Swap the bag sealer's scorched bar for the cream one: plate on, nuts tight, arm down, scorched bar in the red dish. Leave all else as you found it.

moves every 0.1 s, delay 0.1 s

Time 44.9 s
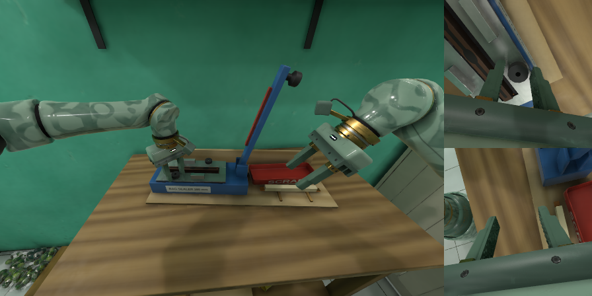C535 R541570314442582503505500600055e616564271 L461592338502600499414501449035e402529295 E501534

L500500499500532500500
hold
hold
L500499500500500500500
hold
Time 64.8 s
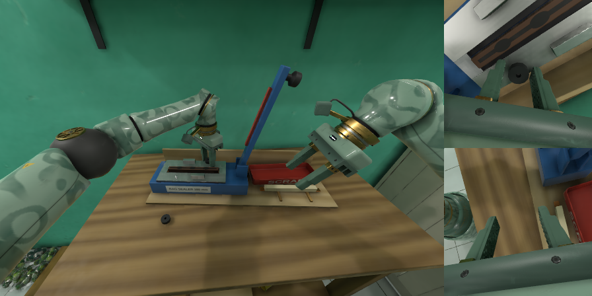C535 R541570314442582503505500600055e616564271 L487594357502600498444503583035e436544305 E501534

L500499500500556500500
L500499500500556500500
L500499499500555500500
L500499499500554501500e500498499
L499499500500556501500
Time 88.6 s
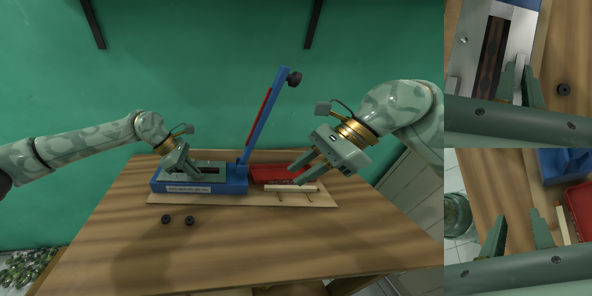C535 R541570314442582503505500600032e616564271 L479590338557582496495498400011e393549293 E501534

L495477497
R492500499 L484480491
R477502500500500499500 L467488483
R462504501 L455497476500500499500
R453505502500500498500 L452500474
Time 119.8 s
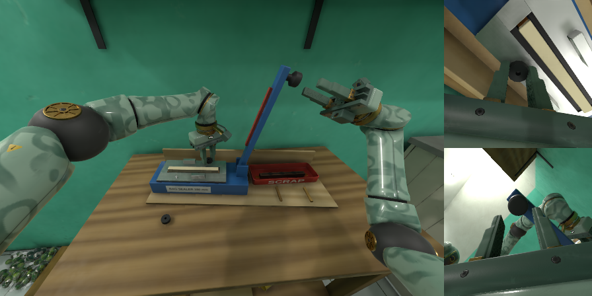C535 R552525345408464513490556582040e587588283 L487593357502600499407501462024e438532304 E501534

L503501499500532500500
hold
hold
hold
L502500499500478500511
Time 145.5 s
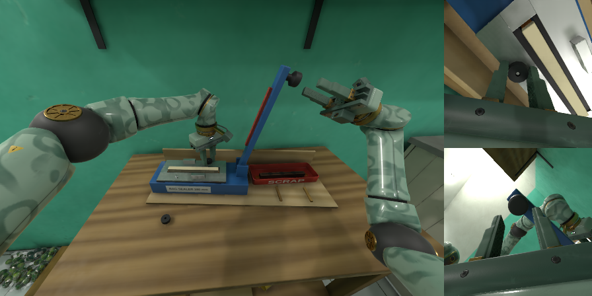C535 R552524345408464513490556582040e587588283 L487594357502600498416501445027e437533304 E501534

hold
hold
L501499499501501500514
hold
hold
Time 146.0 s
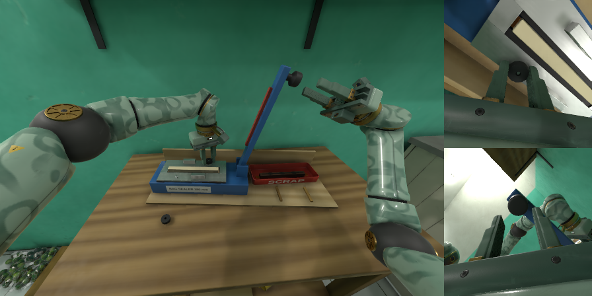C535 R552525345408464513490556582040e587588283 L487594357502600499410501456040e437533304 E501534

hold
L499497500
L499486499
L497475495500496500500
L489478479499480499500
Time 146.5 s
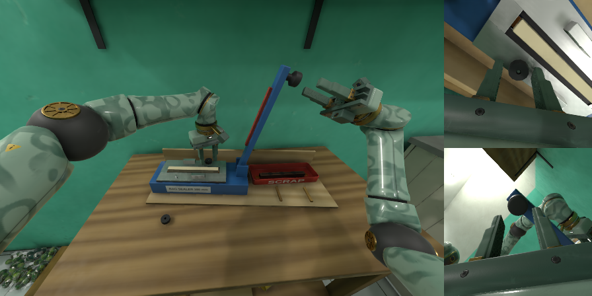C535 R552525345408464513490556582040e586588283 L487592357502600499410501457040e437531304 E501534

L480488463499462499500
L474495455499453499500
L473498452499452499500e447500488
L473500451499452499500e451503486
L473501451498452499500
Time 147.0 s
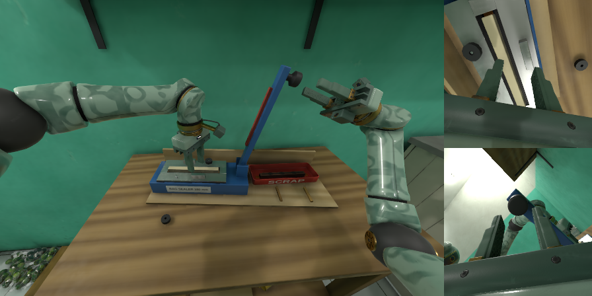C535 R552525345408464512490556582040e587588283 L475585336502600499463500407040e409526298 E501534

L473503452498452500500
L473508455498452500500
L474523463498451500500
L477537474498452500500
L483538485498453500500
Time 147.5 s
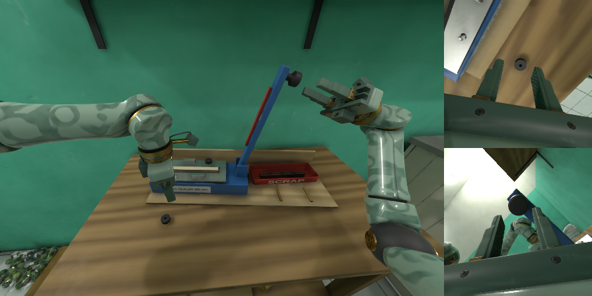C535 R552524345408464512490556582040e587588283 L461589316502600499542499409040e393531290 E501534

L489531492499456500500
L495518496500472500500
L499505498500490500500
hold
hold
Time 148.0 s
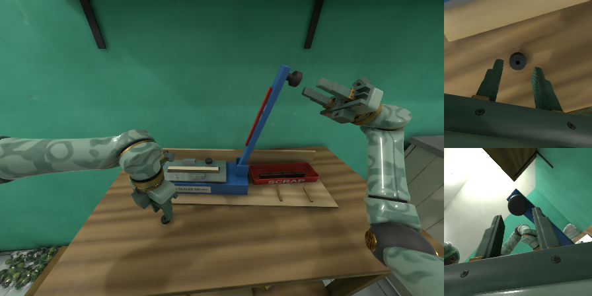C535 R552524345408464513490556582040e587588283 L456603312502600499586498450040e387541288 E501534

L500508499
L500517499
L500520499
L500518498
L500510499
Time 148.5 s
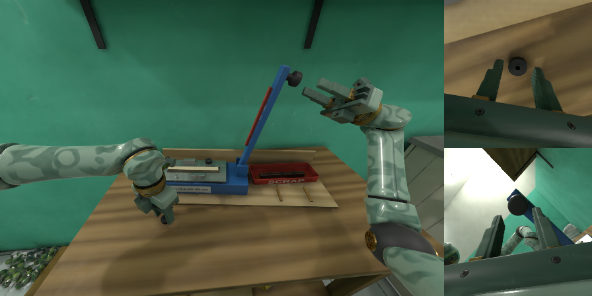C535 R552524345408464513490556582040e587588283 L456609312502600499586498450040e387545288 E501534

hold
hold
L500500499
L500500499500501500460
hold
hold
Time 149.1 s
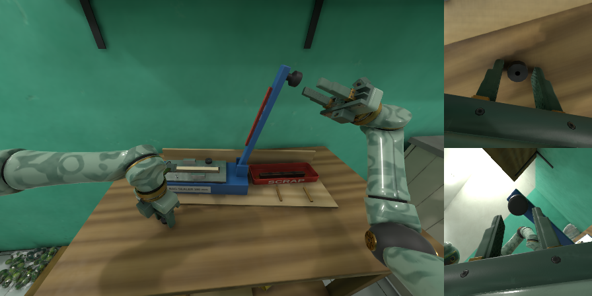C535 R552524345408464513490556582040e587588283 L456611311502600499586498449026e387545289 E501534

hold
L500498500
L500492500
L500485500500496500500
L500479499500479500500
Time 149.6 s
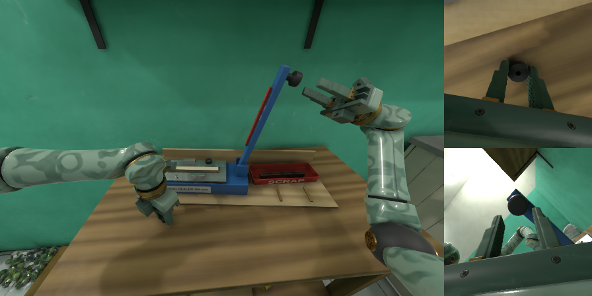C535 R552524345408464513490556582040e587588283 L456609312502600499586498449026e387545288 E501534

L500476500500461500500
L501474503499453500500
L502473505499452500500
L502473506499452500500
L503473508499452501500
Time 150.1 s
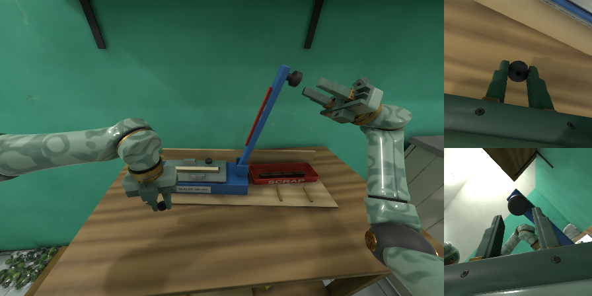C535 R552524345408464513490556582040e587588283 L456596313502600499598498522026e387542288 E501534

L504476513499451501500
L505481518500452500500
L505489523500452500500
L506496526500452500500
L506500527500452500500
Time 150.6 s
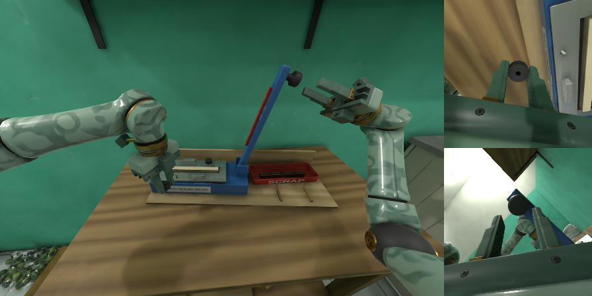C535 R552524345408464513490556582040e587588283 L459586323502600498541501591026e392540292 E501534

L506502527500452500500
L506503527500452501500
L506503526501452501500
L505502522501451500500
L504502516501455500500
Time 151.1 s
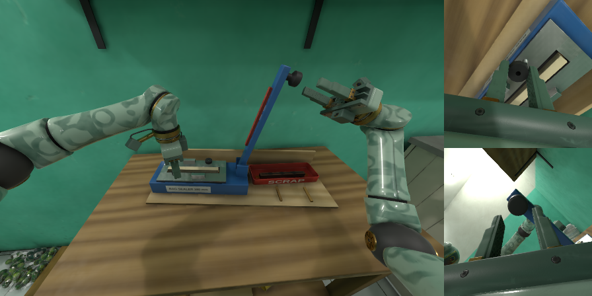C535 R552524345408464513490556582040e586588283 L463587338502600498446503584026e403545298 E501534

L502500509501472500500
hold
hold
hold
L494503495499500500500
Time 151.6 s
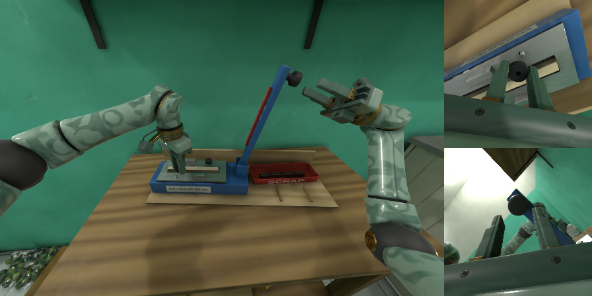C535 R552524345408464513490556582040e587588283 L464588341502600499427502568026e405546299 E501534

L490506491
L492506492
L497504497
L500503499
L499501499
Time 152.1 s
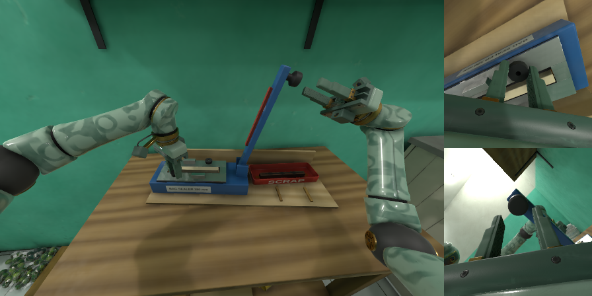C535 R552524345408464513490556582040e587588283 L461590338502600498427503568026e402548298 E501534

hold
L499499500
L500499501
L502500500
L502500498
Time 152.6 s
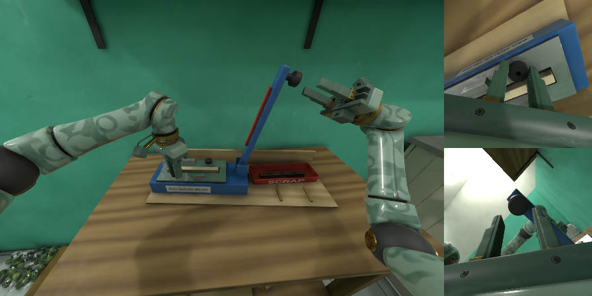C535 R552524345408464513490556582040e587588283 L460591339502600498426503568026e402548298 E501534

hold
L499499498
hold
L499500499
L500501499
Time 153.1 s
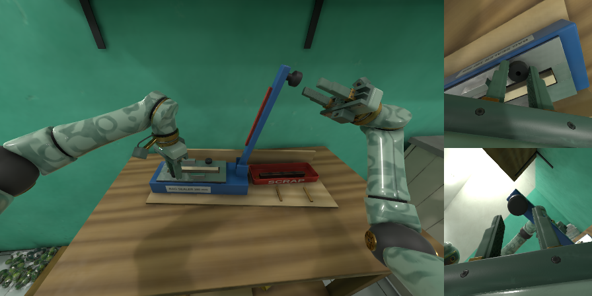C535 R552524345408464513490556582040e586588283 L461591338502600498427502568026e402548297 E501534

hold
hold
hold
L500502499
L500504499500504500500
L500503499500523500500
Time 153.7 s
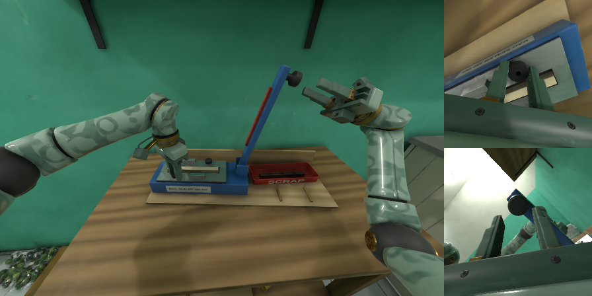C535 R552524345408464513490556582040e587588283 L461592338502600499428502569026e402549298 E501534

L500501499499542500500
L500501499499552499500
L500501499499553499500
L500501499500554500500
L500501499500553500500
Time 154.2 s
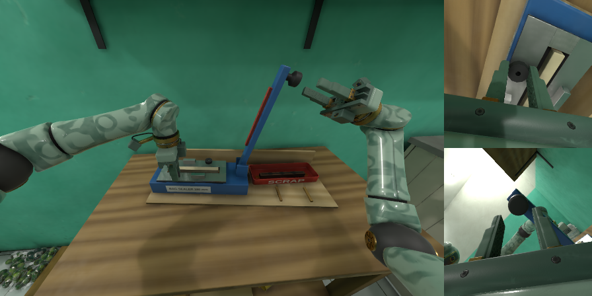C535 R552524345408464513490556582040e587588283 L461592338502600498500502600026e401545297 E501534

L500501500500553500500
L500501500500554500500
L500501500500554500500
L500500500500553500500
L500500500500554500500
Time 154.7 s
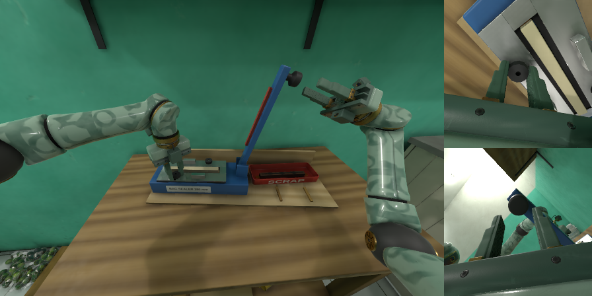C535 R552524345408464513490556582040e587588283 L461592338502600498584500554026e401540297 E501534

L500500500500554499500
L500500500500554499500
L501500500501554499500
L501500500501554499500
L501500500500554499500
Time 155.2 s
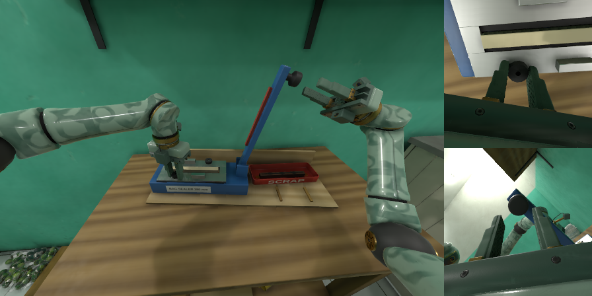C535 R552524345408464513490556582040e587588283 L461592338501600498585498448026e402534296 E501534

L501500500500554499500
L501500500500553499500
L502500500500553499500
L502500500500554499500
L502500500500554499500
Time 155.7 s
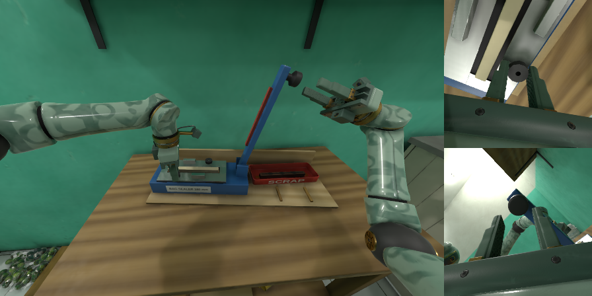C535 R552524345408464513490556582040e587588283 L461592338501600498512498401026e402532296 E501534

L502500499500554499500
L502500499500554499500
L502500499500554499500
L502500499500553499500
L502500499500554499500
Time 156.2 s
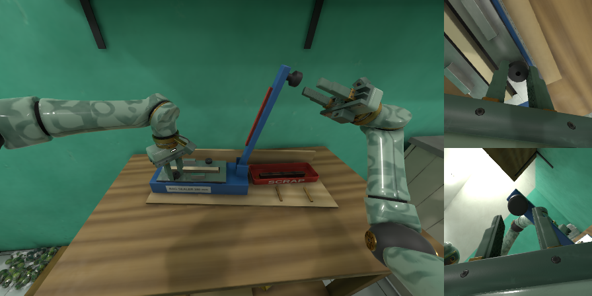C535 R552524345408464513490556582040e587588283 L461593338501600498422500437026e403529296 E501534

L502500499500553499500
L502500499500550499500
L501500498500531499500
hold
hold
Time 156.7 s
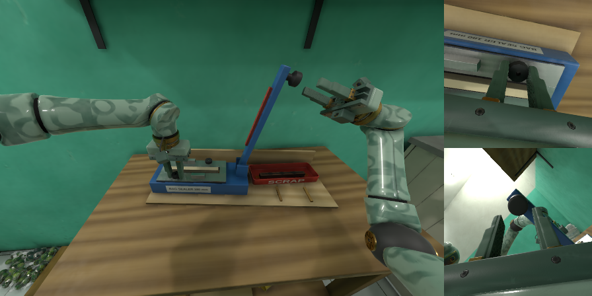C535 R552524345408464513490556582040e586588283 L461593338501600498401502510026e403527295 E501534

hold
L501500499499478499510
L501500499499455499500
L501500499500446499500
L500500499500445500500
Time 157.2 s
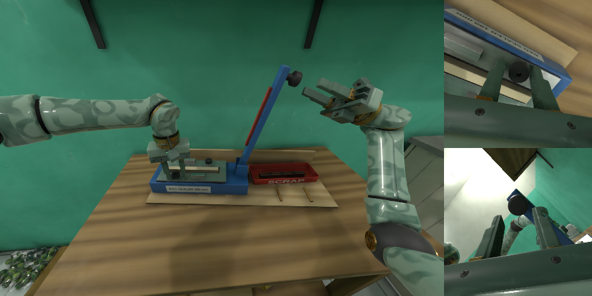C535 R552524345408464513490556582040e586588283 L461593338502600498409501459036e403528295 E501534

L500499499500446500500
L500499499500447500500
L500499499500447500500
L500499500500446500500
L500500500499446500500
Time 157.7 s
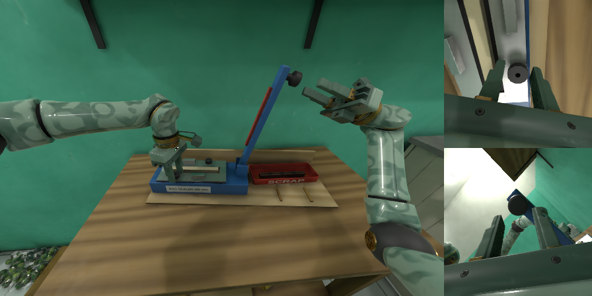C535 R552524345408464513490556582040e587588283 L461593338502600498476499403036e402530296 E501534

L500500500500446500500
L500500499500446500500
L500499499500447500500
L500499499500447500500
L500499499500447500500
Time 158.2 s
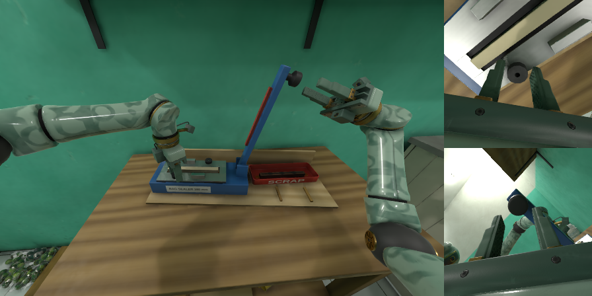C535 R552524345408464513490556582040e587588283 L461593338502600498569497428036e402533296 E501534

L500499499499446500500
L500500500499447500500
L500500500500446501500
L499499500500446501500
L500500499500447500500
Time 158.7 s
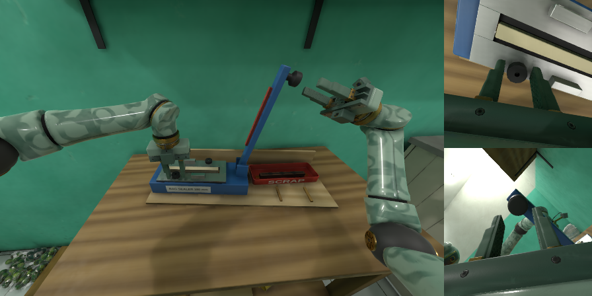C535 R552524345408464513490556582040e586588283 L461592338502600498595499530036e401538297 E501534

L500500499500446500500
L500499499500447500500
L500499499499446500500
L500500499499446500500
L500500500500447501500
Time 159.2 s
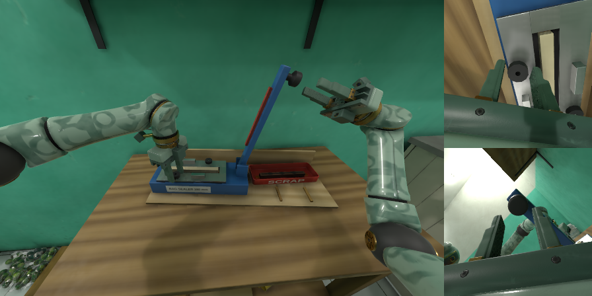C535 R552524345408464513490556582040e586588283 L461592338502600498535501594036e401541297 E501534

L500499500500447501500
L500499499500447500500
L500500499499446500500
L500500499499451500500
L500500499500469500500
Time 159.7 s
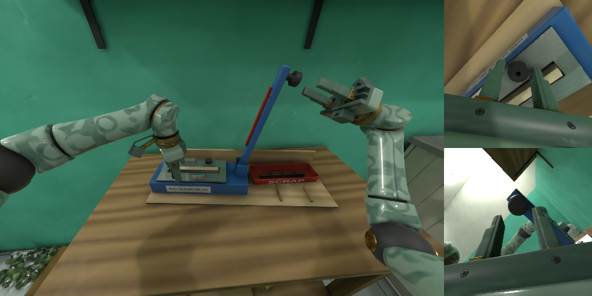C535 R552524345408464513490556582040e587588283 L461592338502600498433503574036e402547298 E501534

hold
L500499499500498500500
hold
hold
L500499500500523500464
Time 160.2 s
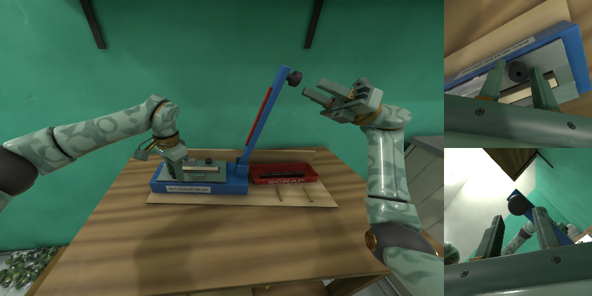C535 R552524345408464513490556582040e586588283 L461592338502600498426503567036e401548297 E501534

L500499500500545500500
L500499499501553500500
L500499499501554499500
L500499499500553500500
L500499500500554500500
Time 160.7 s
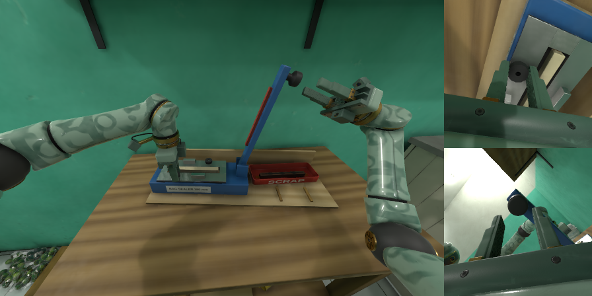C535 R552524345408464513490556582040e587588283 L461592338502600498501502600025e401544297 E501534

L500499500500553500500
L500499500501553500500
L500499500501554499500
L500499500501553499500
L500499500501554499500
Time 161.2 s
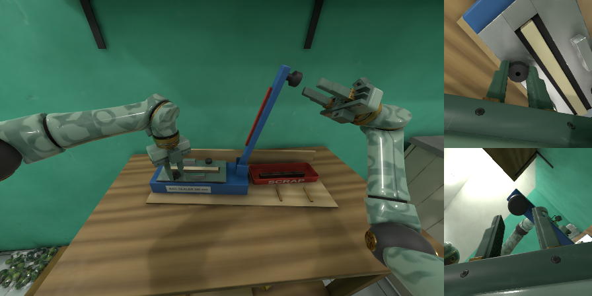C535 R552524345408464513490556582040e587588283 L461593338502600497585500553025e401539297 E501534

L500499500501554500500
L500499500501554499500
L501499500501554499500
L501499500501554499500
L501499500501553499500
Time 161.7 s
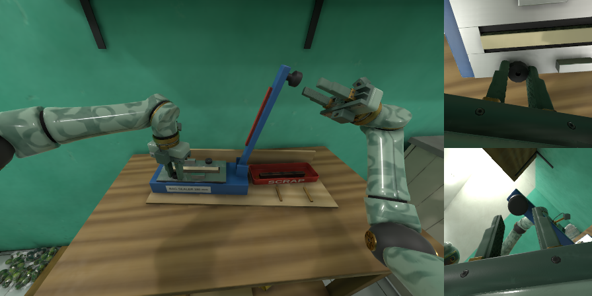C535 R552524345408464513490556582040e587588283 L461593338501600498590498457025e402535296 E501534

L501499500500553499500
L501499500500553499500
L501499500500554499500
L501499500500554499500
L501499500500554499500
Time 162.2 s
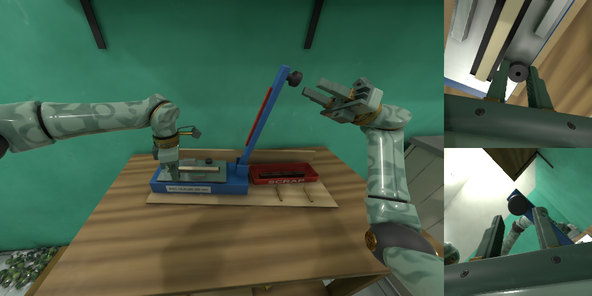C535 R552524345408464513490556582040e587588283 L461593338501600498502498400025e402531296 E501534

L501499500500554499500
L501499500500553499500
L501499499500553499500
L501499499501554500500
L501499499501553500500
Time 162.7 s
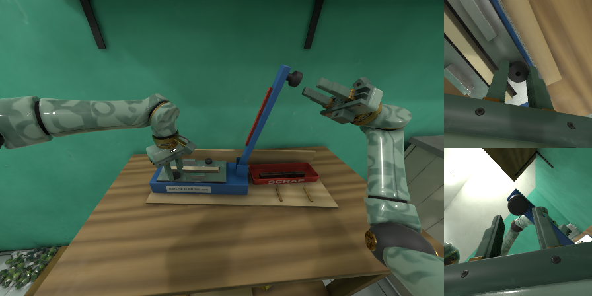C535 R552524345408464513490556582040e587588283 L461593338502600498422500437025e403529295 E501534

L501499499500553499500
L501499499500550499500
L501499499500531500500
L501499499500511500500
hold
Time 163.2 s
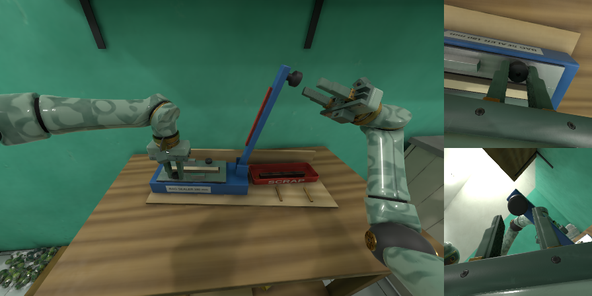C535 R552524345408464513490556582040e587588283 L461593338502600498401502510025e404527295 E501534

hold
L501499499500478500510
L501499499500455500500
L500499499500447500500
L499500499500446500500
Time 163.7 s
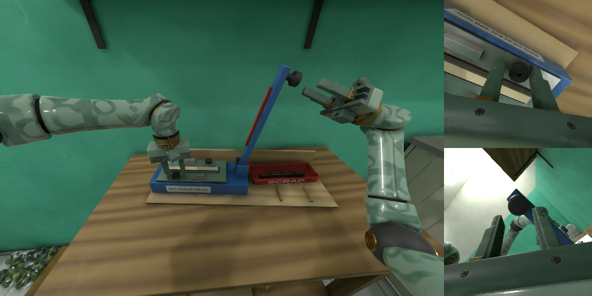C535 R552524345408464513490556582040e586588283 L461593338502600498405501468035e403527295 E501534

L499500500500447500500
L500499500500447500500
L500499499500446500500
L500500499500446500500
L500500499500446500500
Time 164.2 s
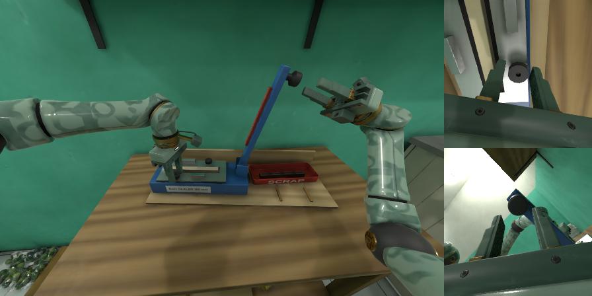C535 R552524345408464513490556582040e586588283 L461593338502600498486498401035e402530296 E501534

L500499500500447500500
L500499500500447500500
L500500499499447500500
L500499499500447500500
L500500499500447500500
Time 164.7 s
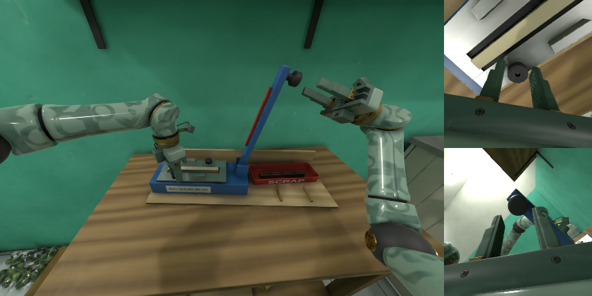C535 R552524345408464513490556582040e587588283 L461593338502600498569497428035e402533296 E501534

L500500499500446500500
L500500500499446500500
L500499500499447501500
L500499499500447501500
L500499499500446500500
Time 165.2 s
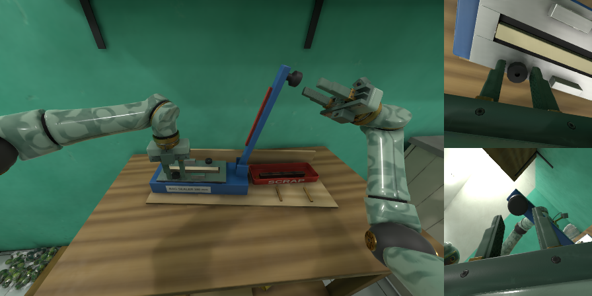C535 R552524345408464513490556582040e586588283 L461592338502600498595499530035e401537297 E501534

L499500499500446500500
L499500500499447500500
L500500500500447500500
L500499499500447501500
L500499498499447501500
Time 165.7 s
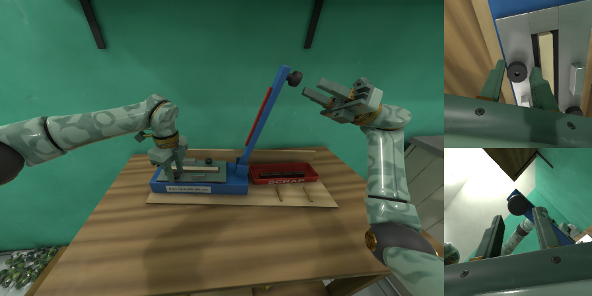C535 R552524345408464513490556582040e587588283 L461593338502600498526501597035e401541297 E501534

L501499499499446500500
L500500500500447500500
L500500500500447500500
L500500499500451500500
L500500499500468500500
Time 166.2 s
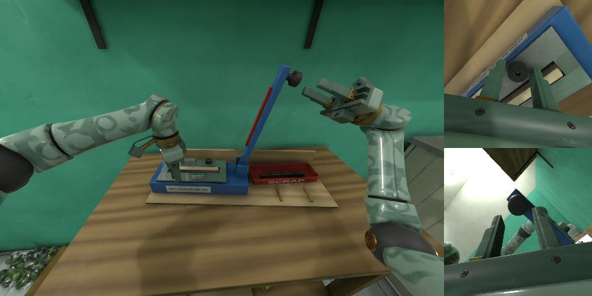C535 R552524345408464513490556582040e587588283 L461593338502600498441503580035e401546297 E501534

hold
hold
L500499500500500500500
L500499500500504500465
L500499499500523500500
